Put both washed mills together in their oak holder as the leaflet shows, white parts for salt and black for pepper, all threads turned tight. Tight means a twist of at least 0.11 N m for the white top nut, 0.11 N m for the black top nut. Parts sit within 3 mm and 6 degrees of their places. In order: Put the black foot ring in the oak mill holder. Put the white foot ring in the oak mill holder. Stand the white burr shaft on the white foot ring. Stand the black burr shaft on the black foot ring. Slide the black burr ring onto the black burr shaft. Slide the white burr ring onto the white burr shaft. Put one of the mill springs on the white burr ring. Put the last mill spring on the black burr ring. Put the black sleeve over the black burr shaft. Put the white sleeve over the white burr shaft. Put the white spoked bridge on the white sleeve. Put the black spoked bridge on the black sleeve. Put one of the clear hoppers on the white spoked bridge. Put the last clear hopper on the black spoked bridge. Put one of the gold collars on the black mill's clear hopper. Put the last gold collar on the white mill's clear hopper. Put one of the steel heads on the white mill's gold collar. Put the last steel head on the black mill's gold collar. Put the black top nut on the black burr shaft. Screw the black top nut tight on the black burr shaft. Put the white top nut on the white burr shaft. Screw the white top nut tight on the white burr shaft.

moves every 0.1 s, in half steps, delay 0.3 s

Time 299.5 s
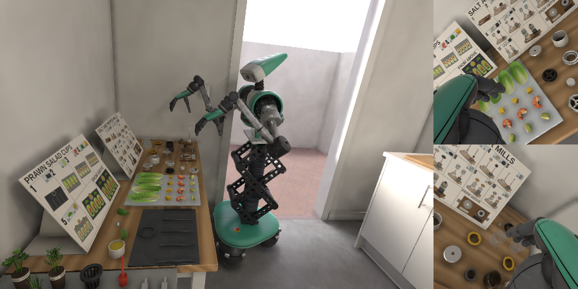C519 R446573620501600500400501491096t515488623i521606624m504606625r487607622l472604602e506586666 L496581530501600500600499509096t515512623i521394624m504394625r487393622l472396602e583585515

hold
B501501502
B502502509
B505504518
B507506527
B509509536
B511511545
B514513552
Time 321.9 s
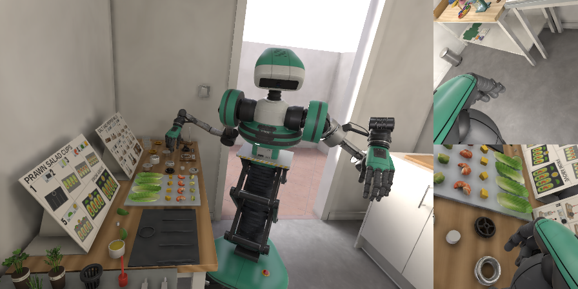C519 R446623576500600500467500406037t515511624i515582625m506543574r490540566l479539559e528604599 L629581418500600501538499592096t515512623i521394624m504394625r487393622l472396602e681585488

R470564490500490500500
R478566493500490500500
R486554495499494502500
R494530498
hold
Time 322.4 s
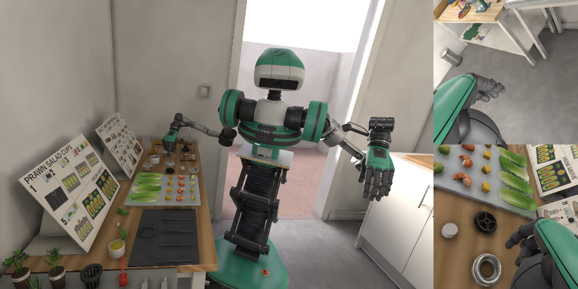C519 R441633574501600500473500404043t515507625i515586625m506543574r490540566l479539559e523605598 L628581418500600501538499592096t515512623i521394624m504394625r487393622l472396602e681585488

hold
hold
R503506492
R508512486
R507518488
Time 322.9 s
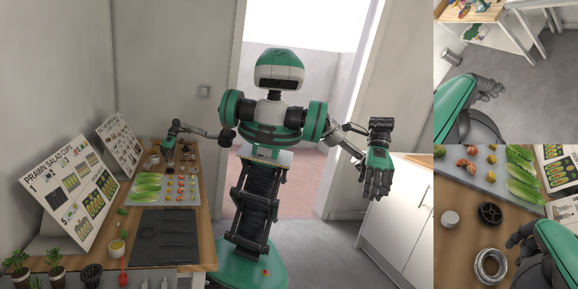C519 R440639574500600500475500403044t515507624i515586625m506543574r490540566l479539559e523606597 L629581418500600501538499592096t515512623i521394624m504394625r487393622l472396602e681585488

R504520495
R500514500
hold
hold
R500500500
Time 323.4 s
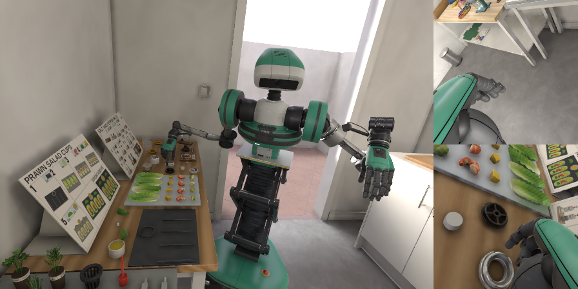C519 R441643572500600500474500403044t515507624i515586625m506543574r490540566l479539559e525607596 L629581418500600501538499592096t515512623i521394624m504394625r487393622l472396602e681585488

Rt500503500i500497500
Rt500509500i500491500
Rt500512500i500488500
Rt500501500i500497500
Rt500504500i500496500m500500499l500500499
Rt500508499i501492499m500500497r500500497l501500497
R502498501t500510499i501490499
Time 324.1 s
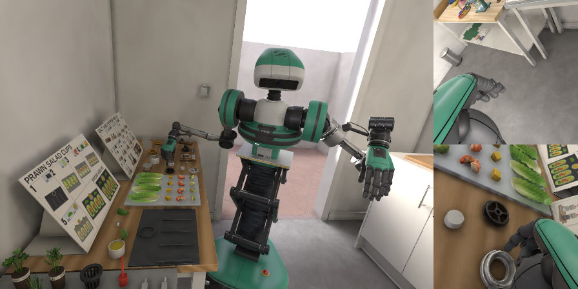C519 R441643572500600500474500403030t515515625i515577625m506543574r490540566l479539559e525607596 L628581418500600501538499592096t515512623i521394624m504394625r487393622l472396602e681585488

R502486504t501511498i501489498m500500497r500500497l501501497
R507474510m500500497r500500497l501501497
R523470530m500500497
R539474552m500500497r500500497l500500498
R551476569i501490499m500500497r499500497l500500498
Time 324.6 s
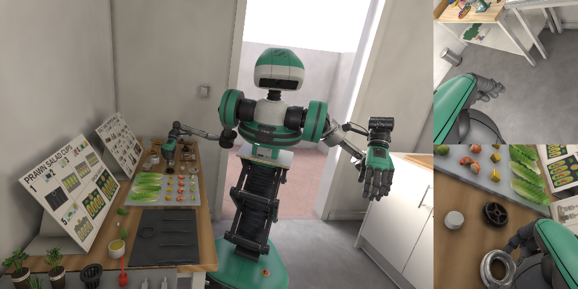C519 R441640573500600499474499403028t515517624i515575625m507544570r490540562l479540555e525606597 L628581418500600501538499592096t515512623i521394624m504394625r487393622l472396602e681585488

R560480580e556456532
R560488583m500500497r500501498l500501498e561436546
R557494578e552444534
R544502561
R530510540m500501498r499501499l500501499
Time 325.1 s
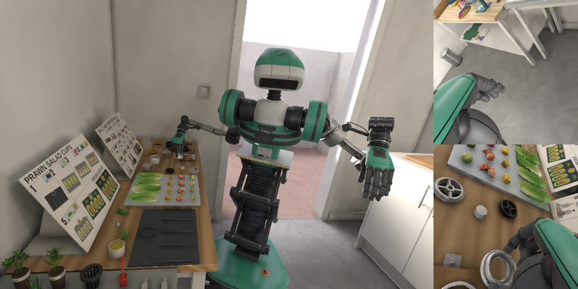C519 R453635589500600500474500403028t515517624i515576625m507544566r490540558l479540553e535601601 L628581418500600501538499592096t515512623i521394624m504394625r487393622l472396602e681585488

R514510518
hold
Rr500501499
R500500500
hold
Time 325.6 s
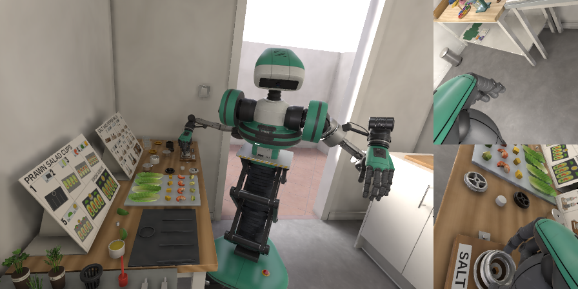C519 R462636600500600499474499403029t515517624i515576625m507545563r490542557l478542551e544593605 L628581418500600501538499592096t515512623i521394624m504394625r487393622l472396602e681585488

R499508502
R499514502
R500516500
R500512500
R500506500
hold
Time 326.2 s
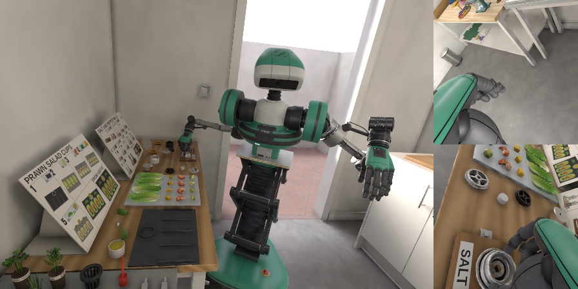C519 R462639601500600499474499403029t515517624i515576625m507545563r490542556l478542551e544593604 L628581418500600501538499592096t515512623i521394624m504394625r487393622l472396602e681585488

hold
Rt500505500i500495500
R500498500t501500500i500500501
Rt500499500i500501500
Rt500499500i500501500
R500498500t500498500i500502499
R499494502t500497500i500503500
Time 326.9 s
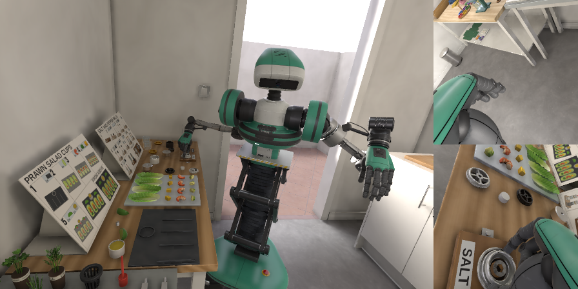C519 R462639601500600499474499403031t515515624i515577626m507545563r490542556l478542551e544593604 L629581418500600501538499592096t515512623i521394624m504394625r487393622l472396602e681585488

R493484502t500496500i500504500
R487478508500502500500t500498500m500499505r500498503l500499501
R482470524500512497500m500499506r500498506l500498505
R478466539500522497500m500500506r500498506l500499504e481504506
R481468541498530496500m500500506r500500503l500499503e481522488
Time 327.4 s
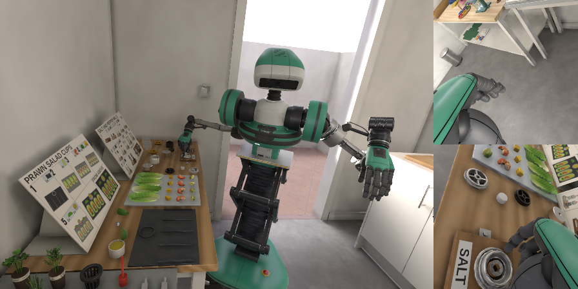C519 R460636601500600500474500403037t515512624i515581626m507544563r490542557l478541551e543593606 L629581418500600501538499592096t515512623i521394624m504394625r487393622l472396602e681585488

R488474539498536493500m500500506r500500502l501498503e482534477
R493476535498540493500r500500502e483536472
R495480534499540494500l501499502e480538470
R496480535498538496500r500500502l500500501e477534470
R498480536496538495500r500500502l500501501e475528476
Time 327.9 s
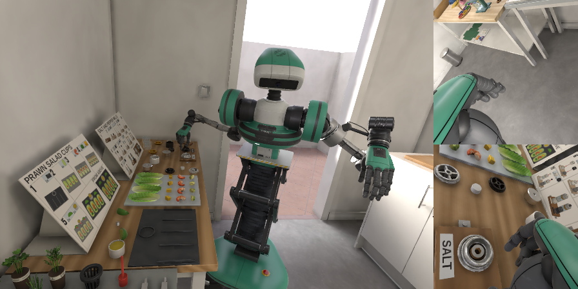C519 R456628611504600497448499415036t515512624i515582626m507544574r490540563l479538557e538598603 L628581418500600501538499592096t515512623i521394624m504394625r487393622l472396602e681585488

R498480536496538495500e485516486
R498480536496538495500l500501501e495506496
R498480536495538496500
R501480536495538496500l500500501
R501482536495538496500e498502496
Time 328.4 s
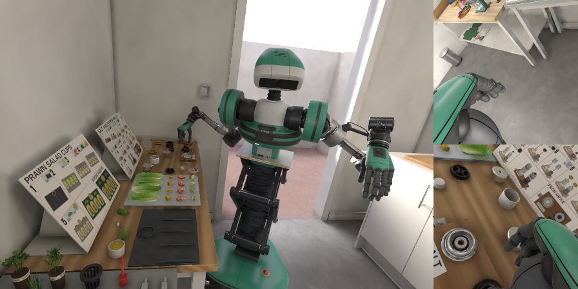C519 R456624620506599492423500436036t515512624i515582626m507544574r490540566l479539558e534604598 L628581418500600501538499592096t515512623i521394624m504394625r487393622l472396602e681585488

R502482537495540496500e492506494
R501482536497538498500
R501482536496538499500
R502482537494538498500
R504482538494538498500
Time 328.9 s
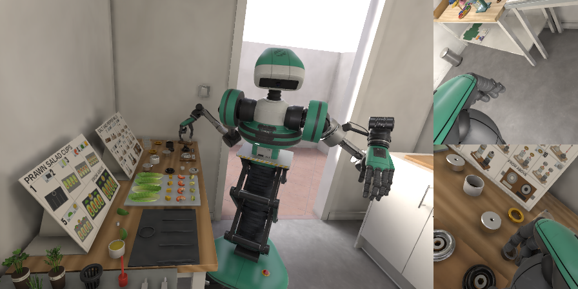C519 R456618630505599484404500471036t515512624i515582626m507544574r490540566l478539559e533604597 L628581418500600501538499592096t515512623i521394624m504394625r487393622l472396602e681585488

R504482538496538499500
R502482537494540501500
R503482535494540501500
R505484536494538501500
R505484536496538502500e497502498
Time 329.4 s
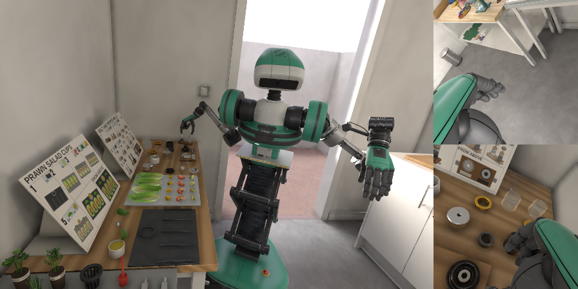C519 R457613640499597478400500507036t515512624i515582626m507544574r490540566l478539559e533604598 L629581418500600501538499592096t515512623i521394624m504394625r487393622l472396602e681585488

R505484536496538502500e494504498
R505484536496538502500
R505486536494538501500e487506498
R505484536496538502500e484506495
R505486536496538502500
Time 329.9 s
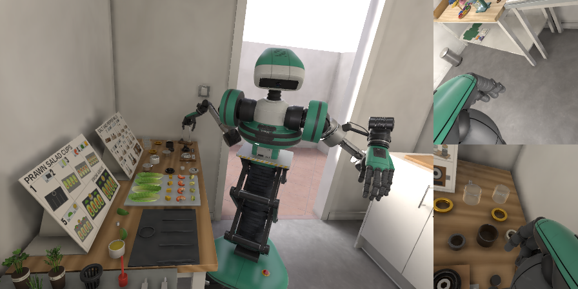C519 R457609650489596475409500541036t515512624i515582626m507544574r490540566l478539559e533604598 L628581418500600501538499592096t515512623i521394624m504394625r487393622l472396602e681585488

R507486538495538504500
R507488538496540505500
R507488538496540505500
R507488538498538503500
R507492543498536503500
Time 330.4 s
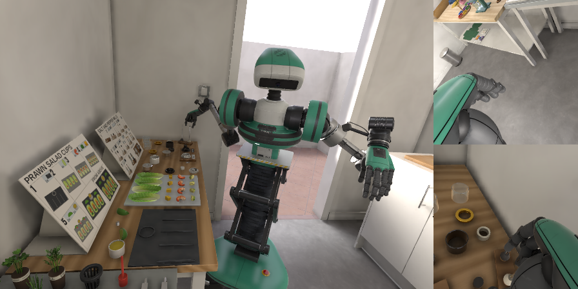C519 R459605660477594477429500571036t515512624i515582626m507544574r490540566l478539559e530605598 L629581418500600501538499592096t515512623i521394624m504394625r487393622l472396602e681585488

R508494549498534503500
R507504548499526504500
R507516538500516503500
R504514521
hold
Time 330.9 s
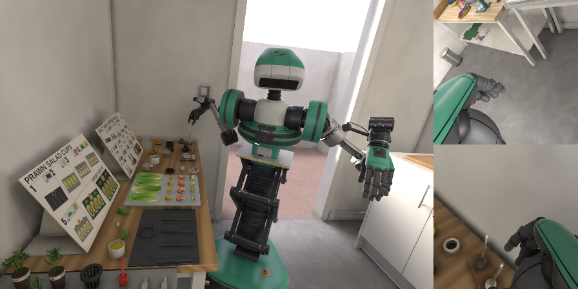C519 R460604672467593483454500589036t515512624i515582626m507544574r490540566l478539559e528604599 L629581418500600501538499592096t515512623i521394624m504394625r487393622l472396602e681585488

hold
R500500500
R498500499t500503500i501497500
R490504493t500509500i501492500
R482510487t499512500i500488500
R487522490t500511500i500488500
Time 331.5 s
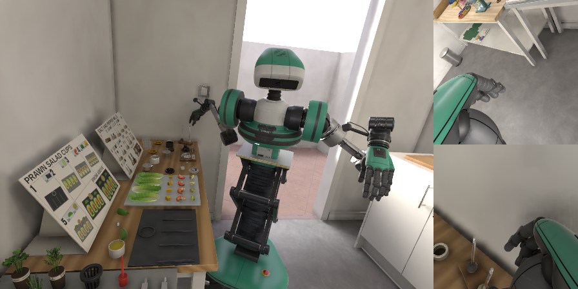C519 R461605674466593484457500590036t515512624i515581626m507544574r490540566l478539559e528604599 L629581418500600501538499592096t515512623i521394624m504394625r487393622l472396602e681585488

R495536496t500508500i500494500
R498554499t500502500i500496500
R500564500t500503500e498520473
R500570500t500502499i500494498
R500566500t500501500i500499499
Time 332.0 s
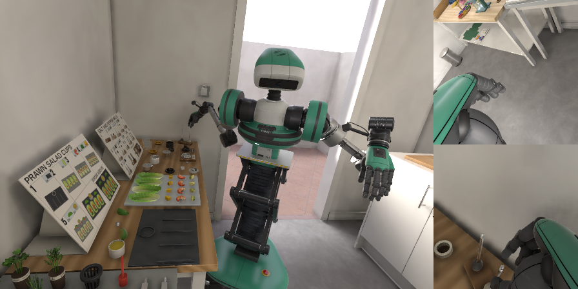C519 R458613673466593484457500590016t515526624i515568626m507544574r490540566l478539559e528607596 L628581418500600501538499592096t515512623i521394624m504394625r487393622l472396602e681585488

R501552498t500501500
R501534498i500502501
R500518500
hold
hold
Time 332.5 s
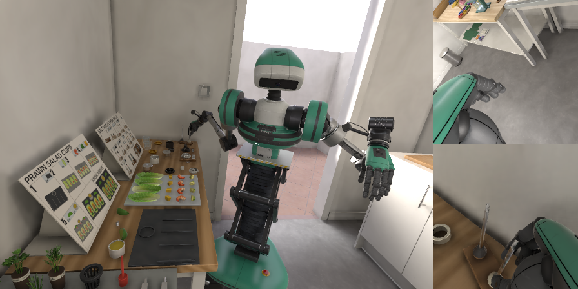C519 R458628673466593484457500590013t515527624i515566625m507544574r490540566l478539559e528610590 L628581418500600501538499592096t515512623i521394624m504394625r487393622l472396602e681585488

hold
R500498500t500505500i500495500
hold
Ri500494500
Rt500504500i501494500
Rt500504500i501494500
Ri501494500
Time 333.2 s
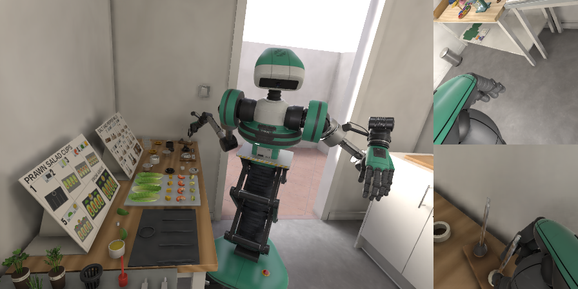C519 R458629673466593484457500590007t515531624i515562626m507544574r490540566l478539559e528611590 L629581418500600501538499592096t515512623i521394624m504394625r487393622l472396602e681585488

Rt499504500i500494500
Rt499504500i500495499
Rt500502500i500497499
Rt501504499i501494498m500500499
Rt501506497i501492497m500500497r500500497l501500497
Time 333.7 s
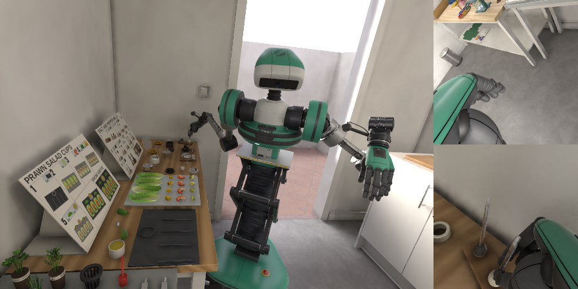C519 R458629673466593484457500590000t515536624i516554626m507544574r490540566l478539559e528610590 L629581418500600501538499592096t515512623i521394624m504394625r487393622l472396602e681585488

hold
R500488500t501507498m500500497r500500497
R500468500i501494498m500500497r500500497l501501497
R500452490500496500500m500500497
R502448471500490500500m500500497r500500497
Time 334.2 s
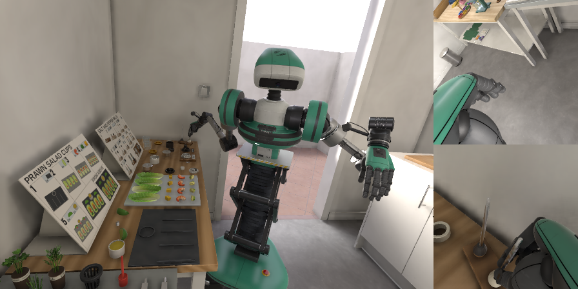C519 R458629673466593484457500590000t515536624i517552625m507544571r490540563l479539557e528610590 L628581418500600501538499592096t515512623i521394624m504394625r487393622l472396602e681585488

R502454454500482500500i501493498m500500497r500501498l500501498
R502466444498472499500
R503478442498464499500e511502496
R501486443500462500500m500500499r500501499e493508490
R501490443499462502500e485512486
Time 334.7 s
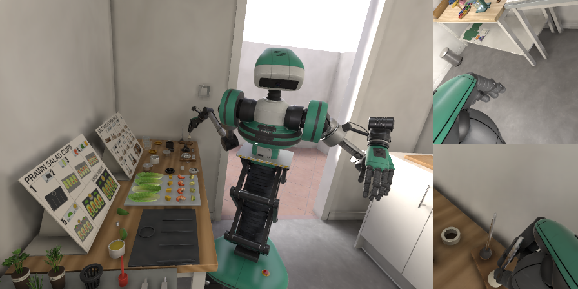C519 R458618667467593482451499587000t515537624i516553626m507544567r490540560l479540554e530609591 L628581418500600501538499592096t515512623i521394624m504394625r487393622l472396602e681585488

R501490443497462500500e494506491
R500492440498460499500
R502494441500460500500e504502495
R502496441500462500500e494506491
R500496440498462499500e496506492
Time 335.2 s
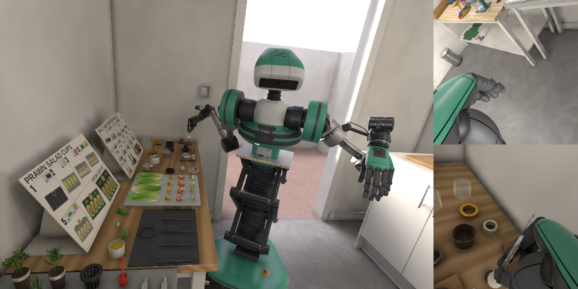C519 R459614650476593471423500564000t515537624i516553626m507544566r490541559l479541553e530611588 L628580418500600501538499592096t515512623i521394624m504394625r487393622l472396602e681585488

R499498439498462499500e492506491
R500500440497462500500e490506490
R500500440497462500500e494504491
R500502440500462500500e499504494
R502504441500462500500e500504493
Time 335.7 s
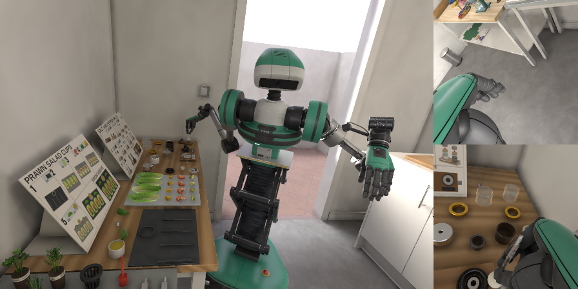C519 R460613633488593465406500534000t515537624i516553626m507544566r490541559l479541553e529613585 L628581418500600501538499592096t515512623i521394624m504394625r487393622l472396602e681585488

R500504440498462499500e490508490
R500506440498462499500e488508486
R500510440499462502500
R500516440499466502500e492510477
R501528436498472499500e489518462
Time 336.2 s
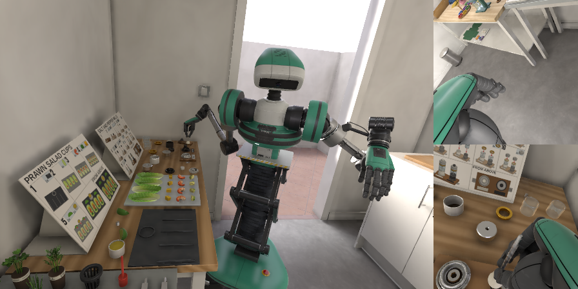C519 R461614619499593463400500502000t515537624i516553626m507544566r490541559l479541553e528614583 L629581418500600501538499592096t515512623i521394624m504394625r487393622l472396602e681585488

R500536447498480499500e491518456
R500542473500490500500e493514460
R502534491e493508472
R501516498
hold
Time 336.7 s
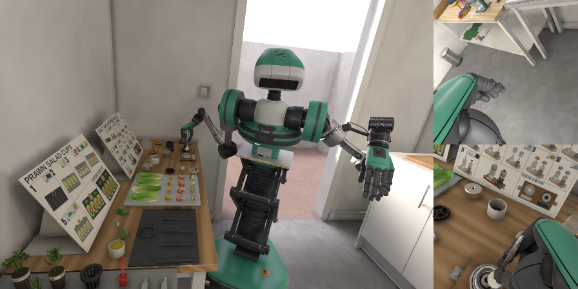C519 R461621602510593464403500474000t515537624i516553626m507544566r490541559l479541553e526618573 L628581418500600501538499592096t515512623i521394624m504394625r487393622l472396602e681585488

hold
hold
R498500499499500502500
R500502497e494504491
R500504497500500503500e492504487
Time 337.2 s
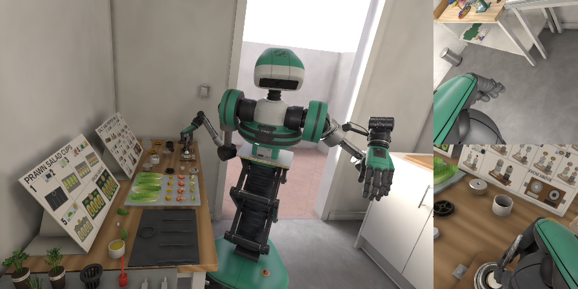C519 R461625602510593464404500473000t515537624i516553626m507544566r490541559l479541553e525619571 L629581418500600501538499592096t515512623i521394624m504394625r487393622l472396602e681585488

R498504496500500503500e494504488
R498504496499500504500e496502489
R500504497e497502490
hold
R500502500
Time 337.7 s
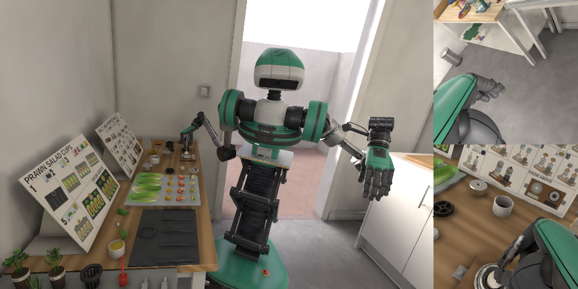C519 R461626601508593463404498473000t515537624i516553626m507544566r490541559l479541553e524620569 L628581418500600501538499592096t515512623i521394624m504394625r487393622l472396602e681585488

R500504500
hold
R500502500
R500502500
R500502500
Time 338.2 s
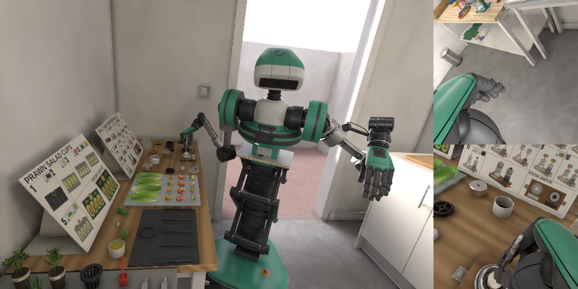C519 R461627601507593463404497473000t515537624i516553626m507544566r490541559l479541553e524620568 L628581418500600501538499592096t515512623i521394624m504394625r487393622l472396602e681585488

R500502500e495502494
R500504500t502507498r499501499e493502492
R500504500e496502495
R500504500e498502496
R500504500e498502496
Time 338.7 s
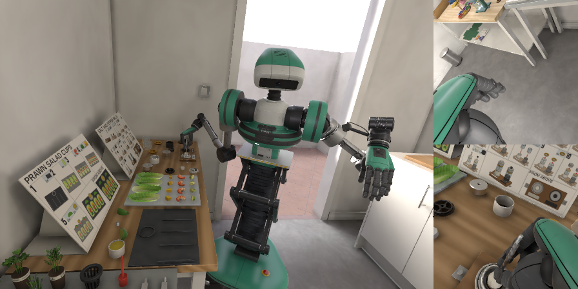C519 R461627601507593463404496473000t515537624i516553626m507544566r490541559l479541553e524620567 L629581418500600501538499592096t515512623i521394624m504394625r487393622l472396602e681585488

hold
R500498500
hold
hold
hold
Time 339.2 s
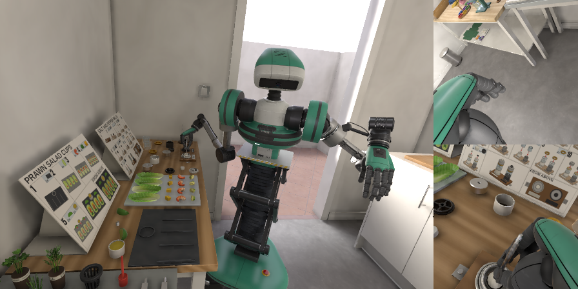C519 R461628601507593463404497473000t516537624i516553626m507544566r490542558l479541553e523620566 L629581418500600501538499592096t515512623i521394624m504394625r487393622l472396602e681585488

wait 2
Rt501506498i501495498
R500498500t500502500i500498500
Rt500499500i500501500
Rt500498500i500501500
R500496500t500498500i500502500
R500490500t500498500e505498506
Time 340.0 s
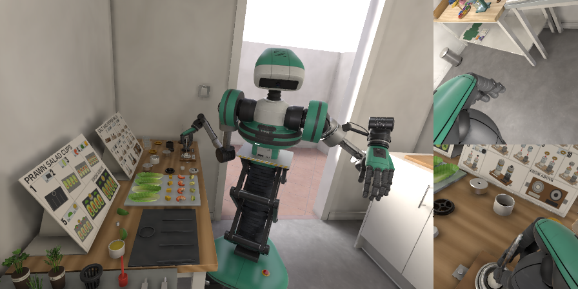C519 R461628601507593463404497473000t516536625i516554626m507544566r490542558l479541553e523620567 L628581418500600501538499592096t515512623i521394624m504394625r487393622l472396602e681585488

R500470500t500495500i499507500m500500501r500500501l500500501e513494522
R500450500t500491500i499511500m500499503r500498503l500498503e517490538
R500422500t500493500m500498504r500498504l501498503e519482557
R500402503t499497500m500498504r500498504l501498503e517474573
R499398512500506500500m500499503l500500502e517464580
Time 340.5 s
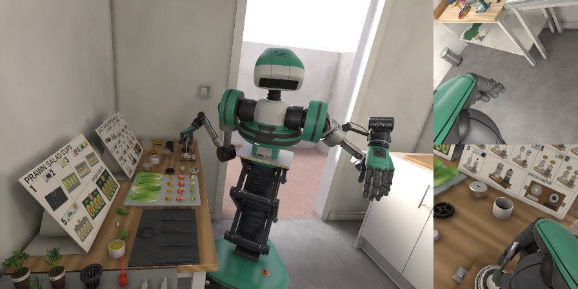C519 R461622601507593464404497473007t515530625i516560626m507544567r490541559l478540554e525619571 L628581418500600501538499592096t515512623i521394624m504394625r487393622l472396602e681585488

R496408525498514499500m500500502r500500502l500500502e523458580
R495430539497526500500m500500502r500500502e525462564
R493454550497534500500m500501502r500500502l501500502e517472540
R491470556500538500500i500500499r500500502
R489478557500540500500e490494510
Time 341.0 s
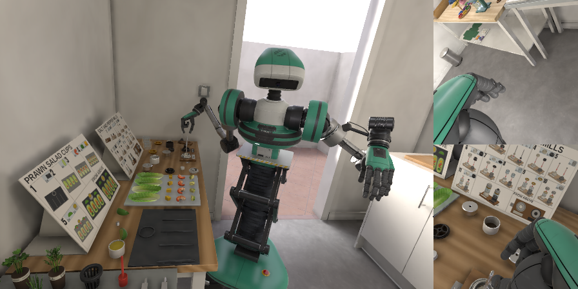C519 R460598605504593463401497483012t515527625i515566626m507542571r490540564l479539558e531610591 L628581418500600501538499592096t515512623i521394624m504394625r487393622l472396602e681585488

R491486558500540500500m499501501e486500505
R491490558500540500500m499501501
R491492558501538498500
R491494558501538498500
R491496558500540500500
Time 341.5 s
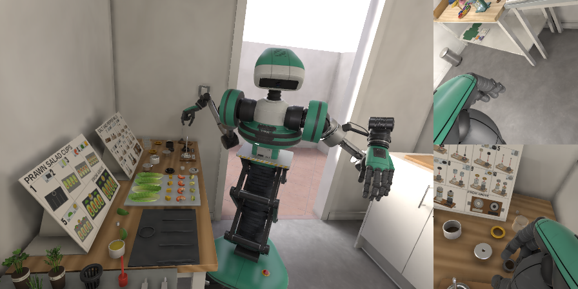C519 R457593619492593463401497516013t515527625i515566625m506543573r490540566l479539559e530607594 L628581418500600501538499592096t515512623i521394624m504394625r487393622l472396602e681585488

R489500557500540500500
R489502557501538498500
R489502557501538498500
R491504558500540500500
R491506558500540500500
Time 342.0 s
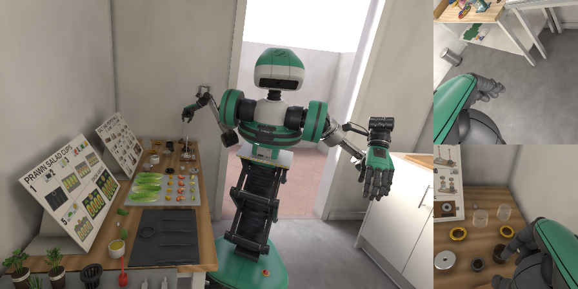C519 R454592636479593468415499552013t515527625i516566625m506543574r490540566l479539559e529605597 L629581418500600501538499592096t515512623i521394624m504394625r487393622l472396602e681585488

R489508557500540500500
R488510556501538498500e483500502
R488512556501538498500
R488514556500540500500
R491516556500540500500
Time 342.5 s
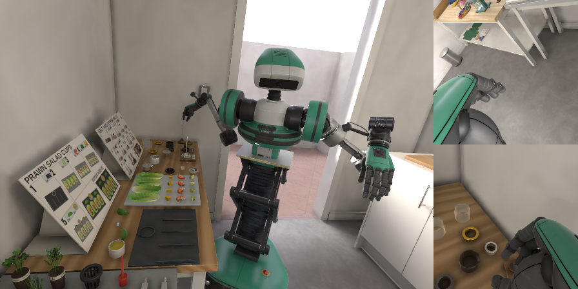C519 R451594652470593477439499579013t515527625i516566625m506543574r490540566l479539559e526604599 L629581418500600501538499592096t515512623i521394624m504394625r487393622l472396602e681585488

R489518554501538498500
R488524559501538498500
R487532560500536500500
R488538549500524500500
R492538534501512498500
